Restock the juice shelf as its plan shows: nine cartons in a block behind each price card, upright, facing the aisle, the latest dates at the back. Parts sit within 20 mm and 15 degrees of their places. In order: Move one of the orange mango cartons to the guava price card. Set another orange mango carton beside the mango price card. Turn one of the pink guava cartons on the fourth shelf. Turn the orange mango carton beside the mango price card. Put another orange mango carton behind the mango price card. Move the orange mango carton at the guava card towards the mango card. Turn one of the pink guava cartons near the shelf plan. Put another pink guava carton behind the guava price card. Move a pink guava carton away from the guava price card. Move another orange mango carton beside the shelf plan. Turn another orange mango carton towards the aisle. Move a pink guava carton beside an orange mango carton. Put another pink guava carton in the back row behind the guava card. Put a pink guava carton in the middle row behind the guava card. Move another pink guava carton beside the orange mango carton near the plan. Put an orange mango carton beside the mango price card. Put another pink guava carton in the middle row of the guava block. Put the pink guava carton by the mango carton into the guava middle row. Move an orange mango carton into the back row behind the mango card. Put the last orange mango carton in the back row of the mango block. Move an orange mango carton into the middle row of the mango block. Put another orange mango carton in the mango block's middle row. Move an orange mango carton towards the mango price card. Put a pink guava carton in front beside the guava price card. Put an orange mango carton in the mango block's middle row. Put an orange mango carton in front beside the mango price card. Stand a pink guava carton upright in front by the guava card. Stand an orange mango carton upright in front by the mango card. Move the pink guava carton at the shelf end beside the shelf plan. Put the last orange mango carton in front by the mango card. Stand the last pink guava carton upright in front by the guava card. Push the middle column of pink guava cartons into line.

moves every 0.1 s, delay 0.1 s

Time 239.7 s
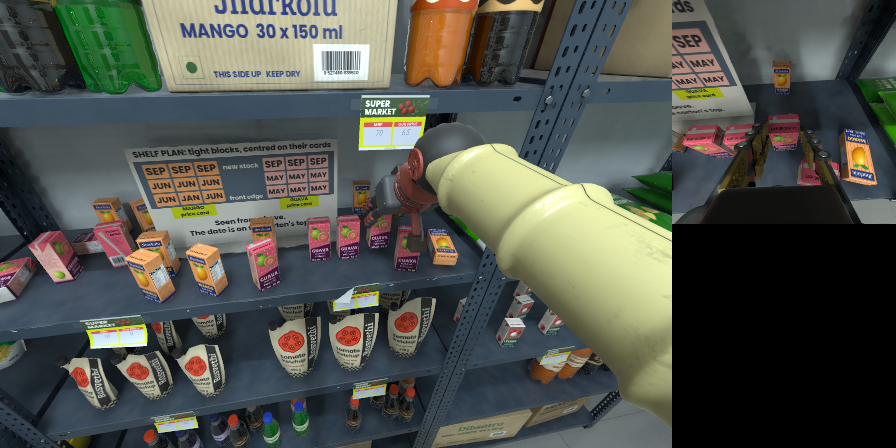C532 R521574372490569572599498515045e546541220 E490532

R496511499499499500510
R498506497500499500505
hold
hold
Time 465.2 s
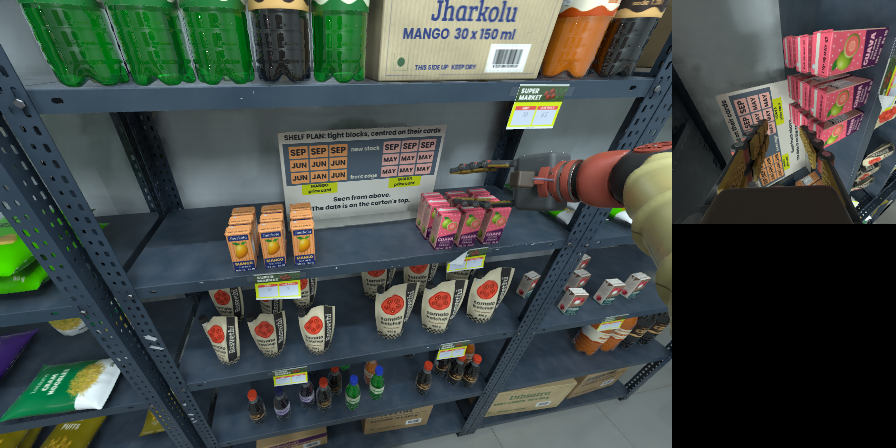C532 R565562382457540581499590456050e536541240 E490532

R491500501495506518500
R490500501495506518500
R490500500495506517500
R490499500495506517500
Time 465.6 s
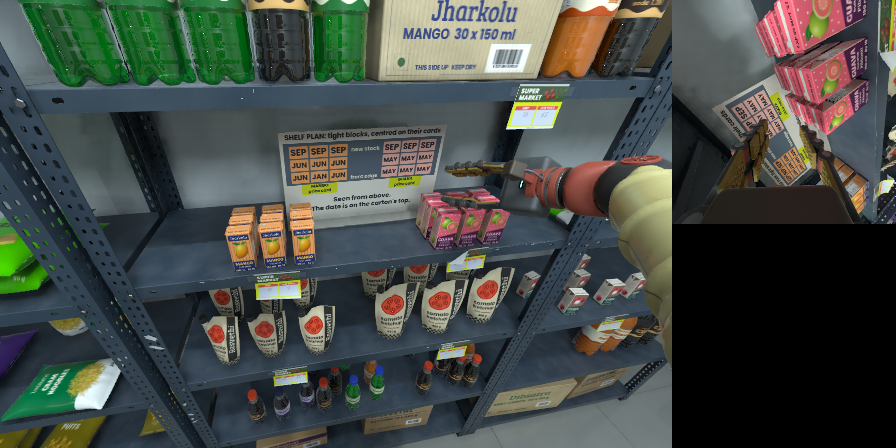C532 R561562383455534582471582450050e535541238 E490532

R491499499495506517500
R491499499494506517500
R491499499494506517500
R491499499495506517500
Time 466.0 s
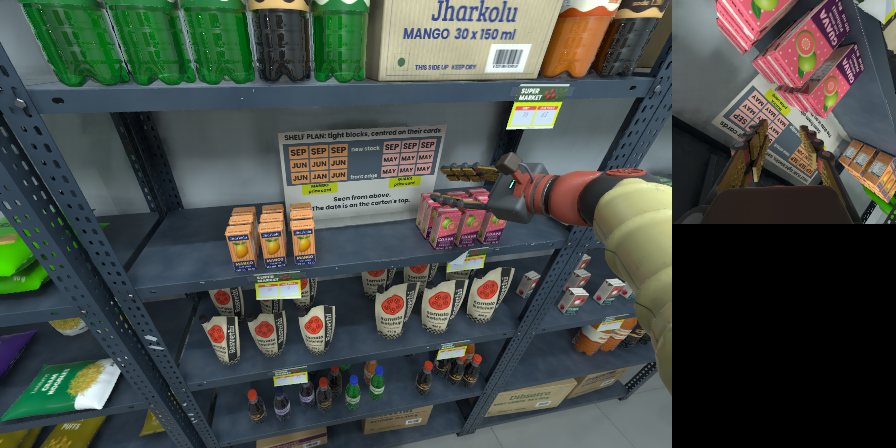C532 R556562383454529584447567448050e534541236 E490532

R491500499495506517500
R491499499494505517500
R491499498494505517500
R492499499495506517500
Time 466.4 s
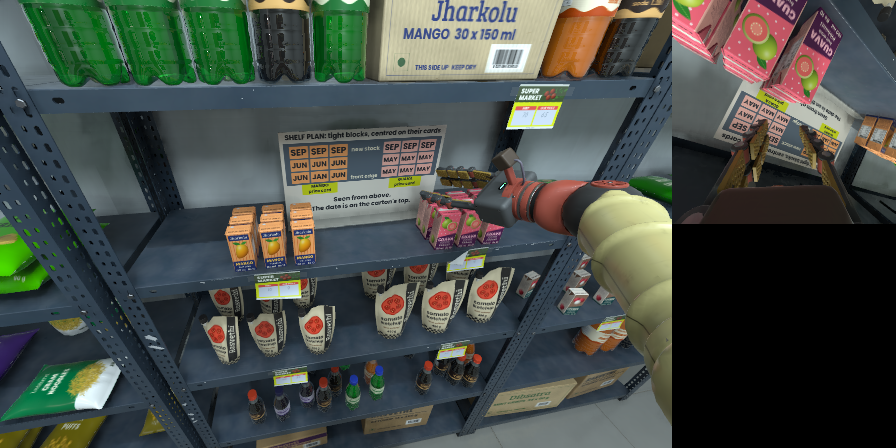C532 R552563384455525586427546448050e533541233 E490532

R492499498495506518500
R493499498495505517500
R496499498497503510500
R499499499
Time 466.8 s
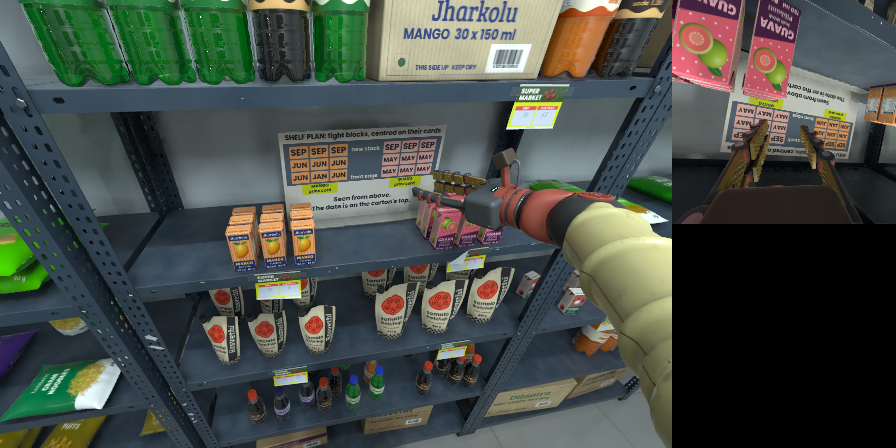C532 R548563384456520588414520453050e532542230 E490532

hold
hold
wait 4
R502499499
hold
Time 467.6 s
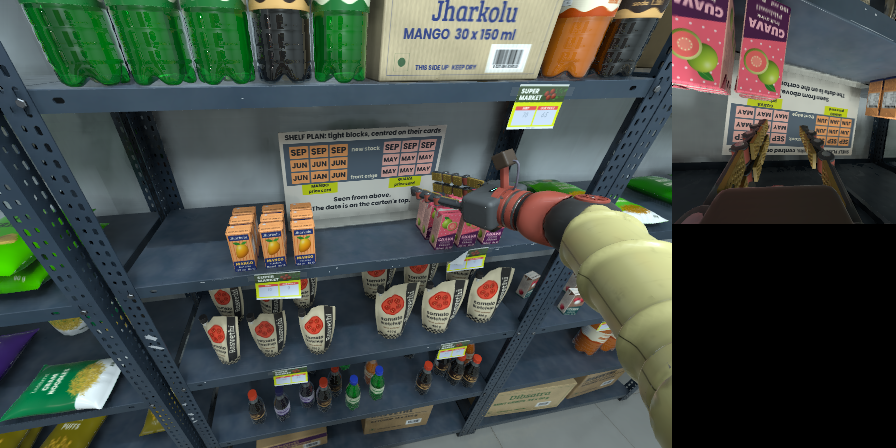C532 R548563384457520588413518453050e532542229 E490532

hold
hold
R497499498497502508500
R493499498495504515500
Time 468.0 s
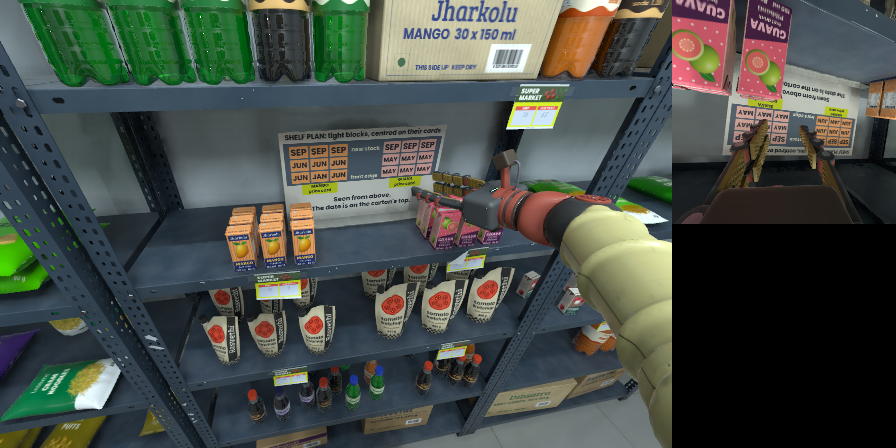C532 R548563384457520588413518453050e532542229 E490532

R492499498494505517500
R493500498494506517500
R493501499494506518500
R493501499495505518500
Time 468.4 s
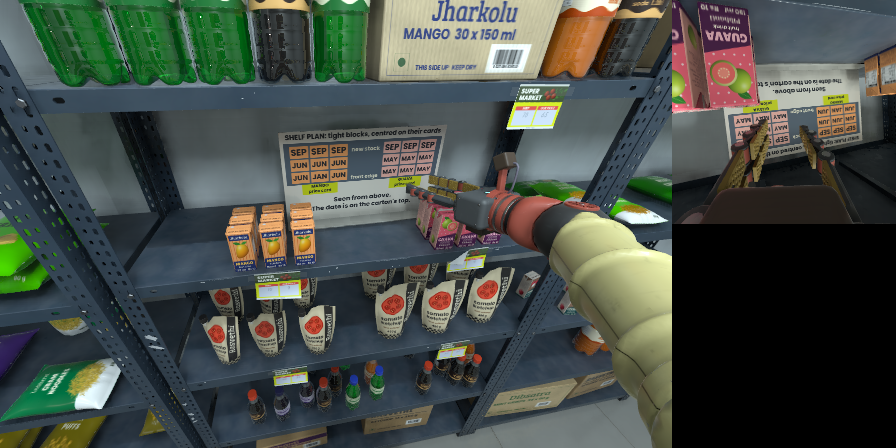C532 R545564383459517590409493459050e532542226 E490532

R493502498495505518500
R494502498495505517500
R494502498495505517500
R494503499495505518500
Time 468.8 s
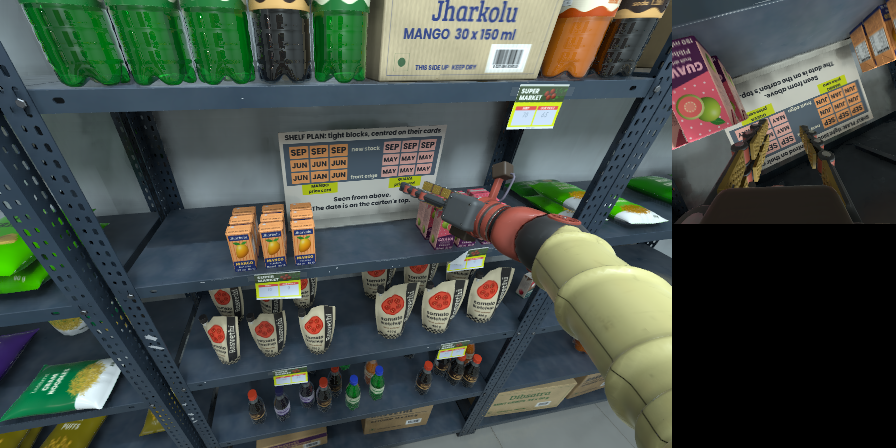C532 R542565383462513591412465468050e532543223 E490532

R495504499494505518500
R496505499494505518500
R496506499495505517500
R497507499495505517500
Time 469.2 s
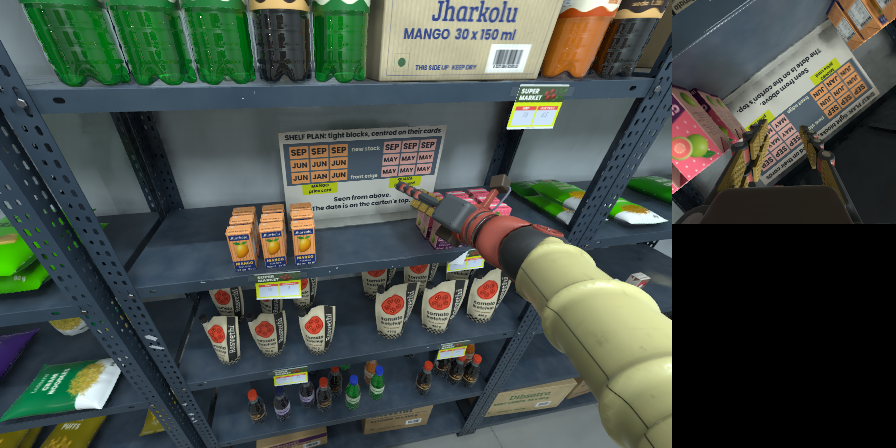C532 R539567383466512593423440479050e533543220 E490532

R498507500495505518500
R499508501496505518500
R501510501496505518500
R502510502495505518500
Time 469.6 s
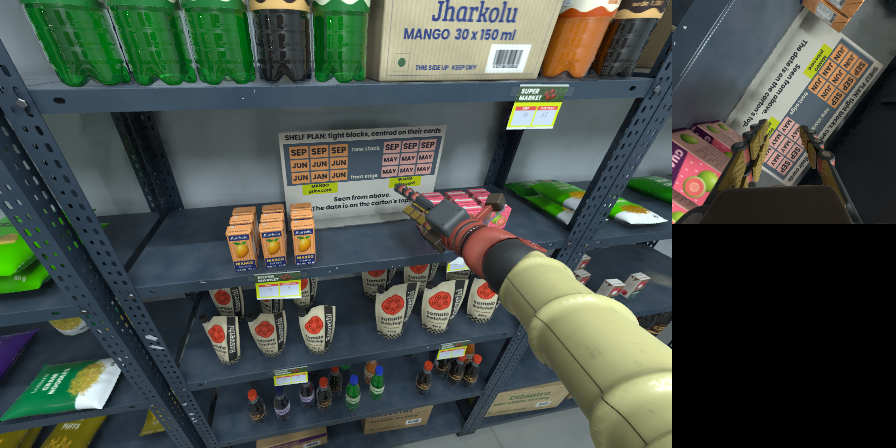C532 R537571384470510595441420490050e534543219 E490532

R502511502495505518500
R504513503496505517500
R505514504496505517500
R506514505496505518500
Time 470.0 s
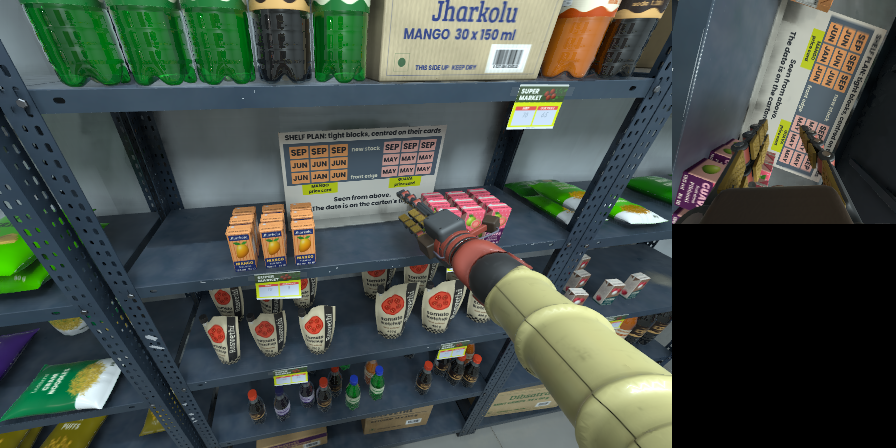C532 R538577385475509596464407499050e536544220 E490532

R507515506496505517500
R508515507497505516500
R507512510498504513500
R505510514498503509500
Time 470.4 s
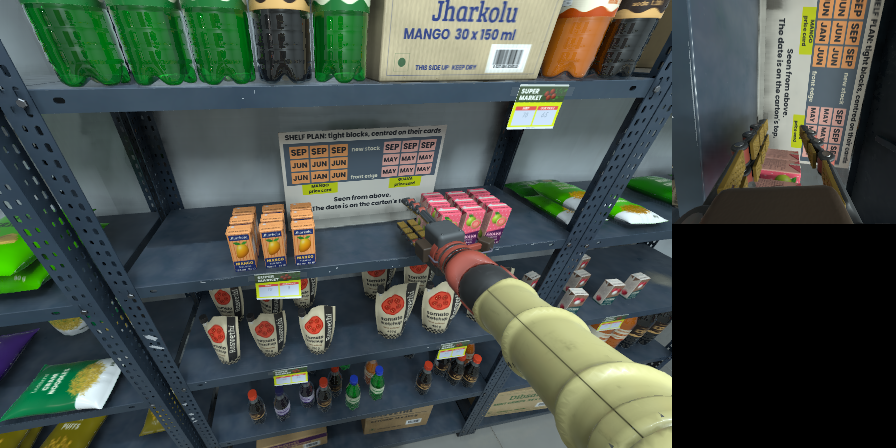C532 R540584388480508598490401507050e537544224 E490532

R503506518499502505500
R502504519
R505501512
R507499503
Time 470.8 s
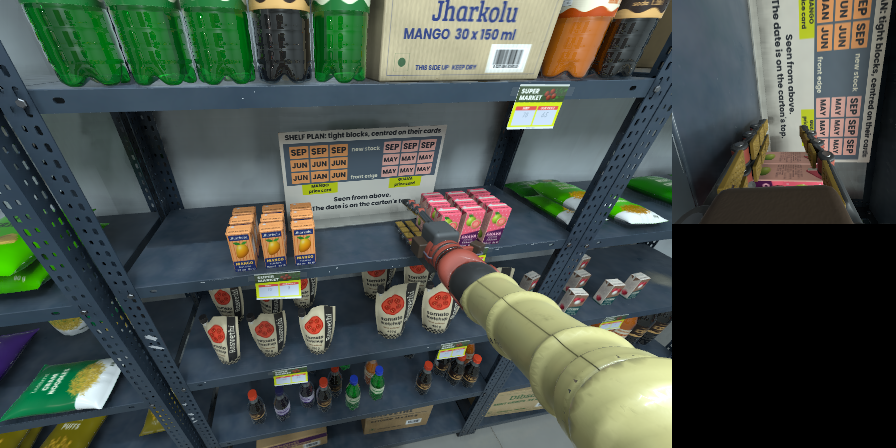C532 R542588396482509598499400509050e539543233 E490532

R508497499
R508497499
R508498501
R508499501
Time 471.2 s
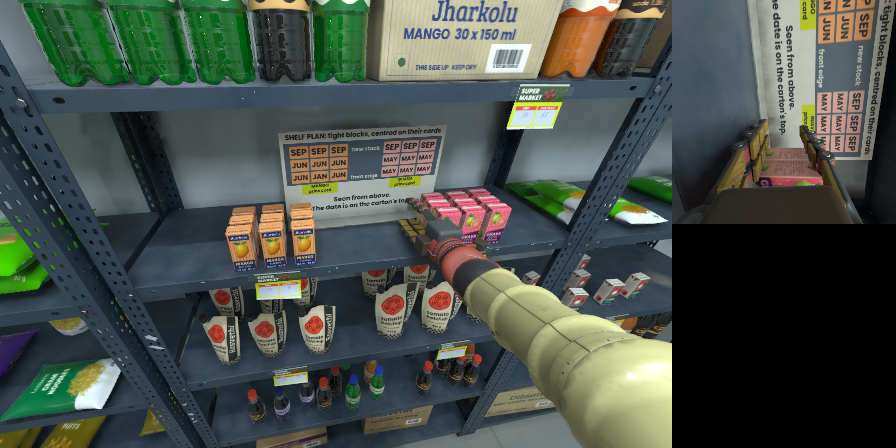C532 R544588397482508598499400508050e539542235 E490532

R509499501
R508499500
hold
hold
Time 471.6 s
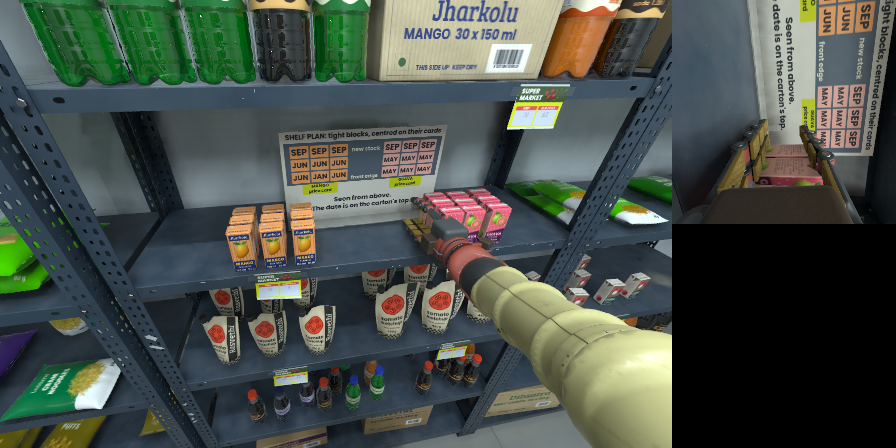C532 R548588398482509598499400509050e539542236 E490532

R497498498
R494498497
R495498498
hold
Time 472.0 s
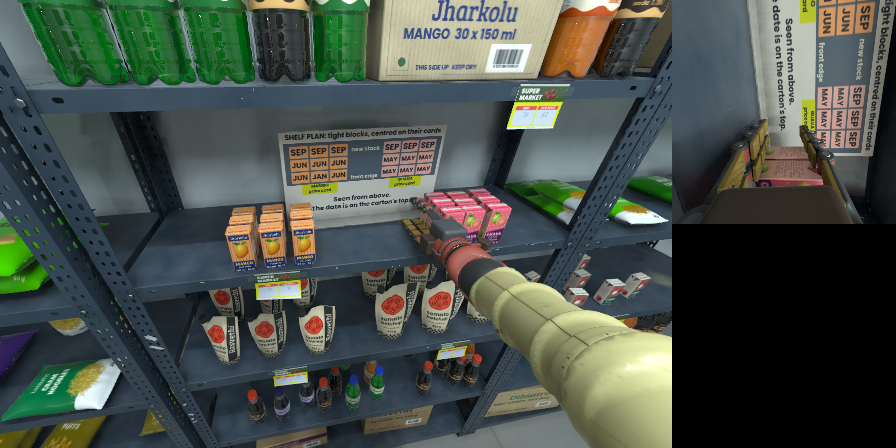C532 R546588398482509598499400508050e539542235 E490532

hold
R501499499
hold
hold
R500498493
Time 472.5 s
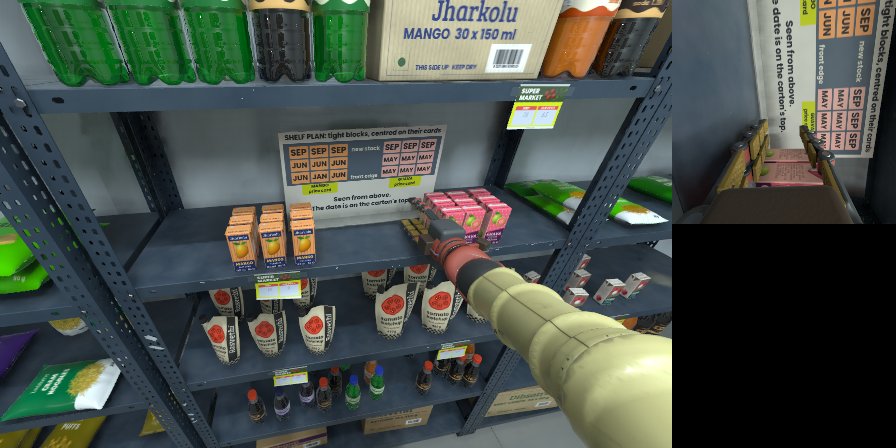C532 R546588398482509598499400508050e539542235 E490532

R499497488
R499493484
R499489484501499500540
R499480488501499500540
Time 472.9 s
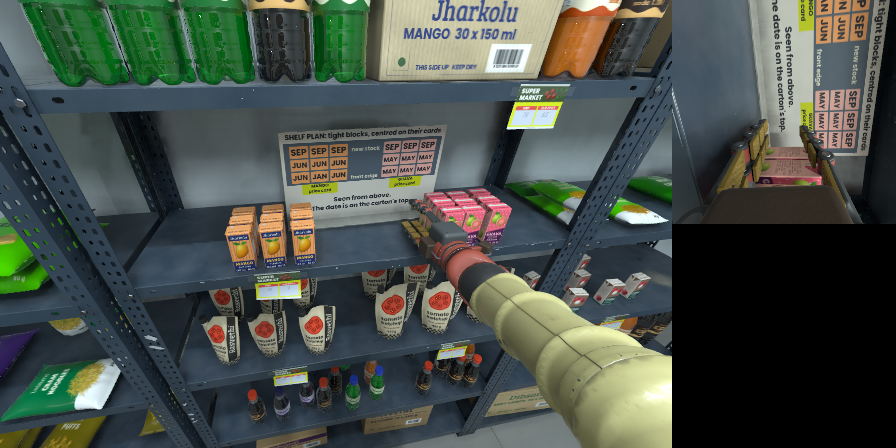C532 R545587394482508598499400508050e538543231 E490532

R498470491502498500540
R497459492502498501540
R497454492502498501540
R498456492502498500540
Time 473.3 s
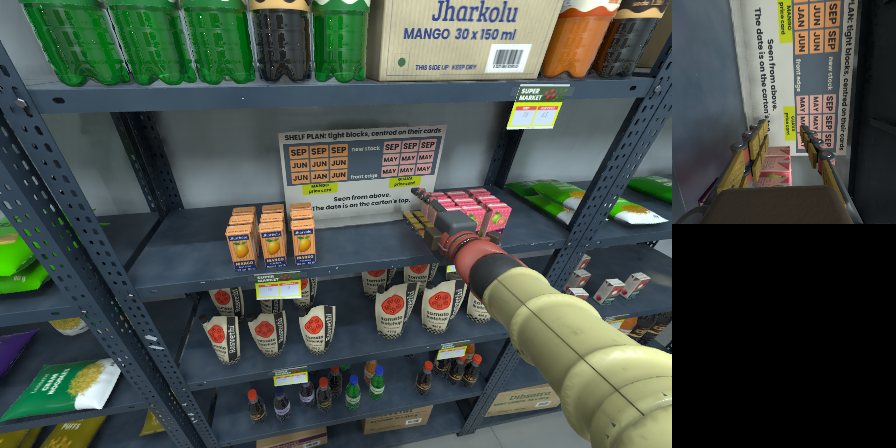C532 R544575390480506598499400506054e536542224 E490532

R500465491501499499540
R501476489500499499540
R502485486499499499540
R505489482499498500540
